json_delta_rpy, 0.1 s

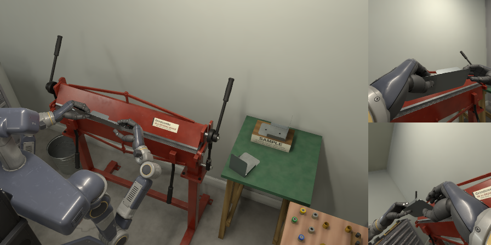R 434 -94 995, 5 100 1, 90 -5 44, 23, tips 15 27 124, 21 65 125, 4 65 125, -13 67 121, -28 67 109. L 437 61 1002, 45 -72 -53, -74 2 -67, 0, tips 15 -44 124, 18 -54 125, 3 -52 125, -13 -51 122, -27 -52 109. Base. Camera -338 -725 1945, 66 29 -69, 40 -92 0

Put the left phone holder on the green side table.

{"right": {"position": {"x": 0.8, "y": 9.9, "z": 0.1}, "grip": 0.15, "thumb": {"thumb_x": 0.1, "thumb_y": 1.2, "thumb_z": 0.0}, "index": {"index_x": 0.0, "index_y": -1.6, "index_z": 0.0}, "middle": {"middle_x": 0.0, "middle_y": -1.6, "middle_z": 0.0}, "ring": {"ring_x": 0.0, "ring_y": -1.2, "ring_z": 0.0}, "little": {"little_x": 0.0, "little_y": -1.9, "little_z": 0.0}}}
